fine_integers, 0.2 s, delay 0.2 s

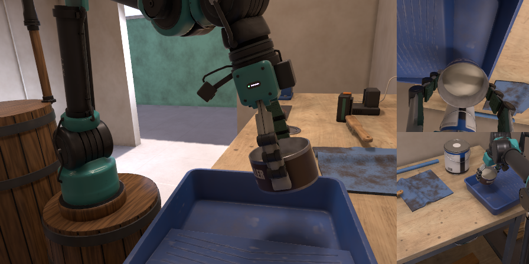R 797 -229 118, 29 0 -96, 0 100 0, 89. Camera 834 -647 306, -37 88 -30, 93 37 -6
79695,-22873,11828,-27,28493,20,8911

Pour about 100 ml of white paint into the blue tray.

79857,-22870,12115,-21,25918,83,7597
